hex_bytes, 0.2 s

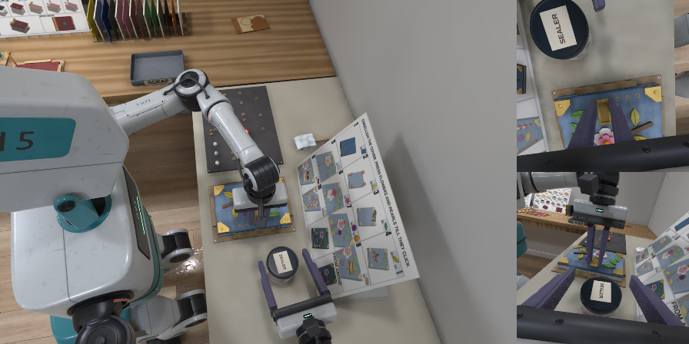R 90 803 201, -26 31 92, 96 0 28, 105. L 27 854 332, 0 100 0, -99 0 -16, 23. Base. Camera 898, 3 87 49, 100 -3 0

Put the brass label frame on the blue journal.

8008008008008008002ED801800816800800800DD8800800800
